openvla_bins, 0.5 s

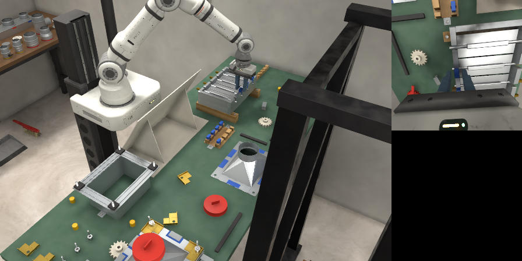R 208 -198 1670, 1 77 64, -84 -35 42, 26. Base. Camera 1051, -1 -77 -64

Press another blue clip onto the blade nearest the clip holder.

115 124 88 128 128 128 67 128 128 128
